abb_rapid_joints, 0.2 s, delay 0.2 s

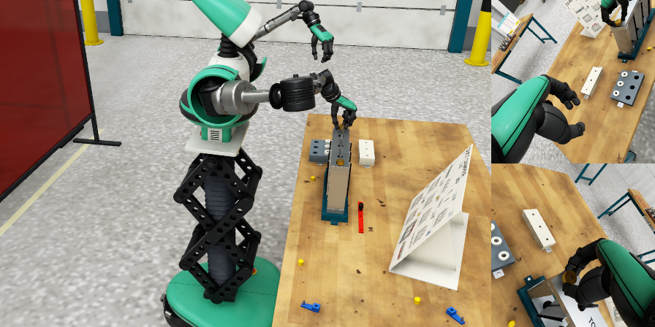R joints 110 27 -105 115 67 -58 66, 421 54 224, 0 0 -100, 85 53 0, 17, tips 15 30 124, 24 62 125, 6 63 125, -10 43 56, -22 42 51. L joints 123 109 -89 115 111 -89 -23, 316 427 357, -1 -1 -100, -81 58 0, 29, tips 15 -25 125, 24 -68 125, 7 -69 125, -10 -40 66, -22 -39 60. Torso joints 346. Base. Camera 374 -1695 1012, -15 86 -49, 98 18 0
T_ROB_R: MoveAbsJ [109.7,27.4,-105.0,115.4,67.1,-58.2,66.3], vmax, fine, tool0;
T_ROB_R: g_MoveTo 17.4;
T_ROB_R: Set_thumb [14.8,30.3,124.4];
T_ROB_R: Set_index [24.0,62.1,124.9];
T_ROB_R: Set_middle [6.1,63.3,125.1];
T_ROB_R: Set_ring [-10.1,43.3,55.6];
T_ROB_R: Set_little [-21.9,41.7,51.0];
T_ROB_L: MoveAbsJ [123.4,108.8,-88.7,114.8,111.3,-89.1,-23.5], vmax, fine, tool0;
T_ROB_L: g_MoveTo 29.0;
T_ROB_L: Set_thumb [14.7,-24.9,124.5];
T_ROB_L: Set_index [24.0,-68.5,125.5];
T_ROB_L: Set_middle [6.7,-69.3,125.3];
T_ROB_L: Set_ring [-9.9,-39.8,65.9];
T_ROB_L: Set_little [-21.6,-39.0,59.7];
Set_torso [345.6];
Set_base [0.0,0.0,0.0];

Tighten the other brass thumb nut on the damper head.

T_ROB_R: MoveAbsJ [109.8,9.2,-103.6,104.9,70.2,-92.3,115.3], vmax, fine, tool0;
T_ROB_R: g_MoveTo 2.5;
T_ROB_R: Set_thumb [16.7,45.9,119.6];
T_ROB_R: Set_index [23.1,56.8,123.8];
T_ROB_R: Set_middle [5.9,56.3,123.0];
T_ROB_R: Set_ring [-10.3,43.6,55.4];
T_ROB_R: Set_little [-21.4,41.7,50.9];
T_ROB_L: MoveAbsJ [123.4,108.6,-88.8,114.7,111.2,-89.0,-23.4], vmax, fine, tool0;
T_ROB_L: g_MoveTo 29.1;
T_ROB_L: Set_thumb [14.0,-24.3,124.8];
T_ROB_L: Set_index [24.3,-69.0,125.5];
T_ROB_L: Set_middle [6.7,-69.2,125.2];
T_ROB_L: Set_ring [-9.9,-39.9,66.1];
T_ROB_L: Set_little [-21.3,-39.0,58.9];
Set_base [0.0,-0.1,0.0];
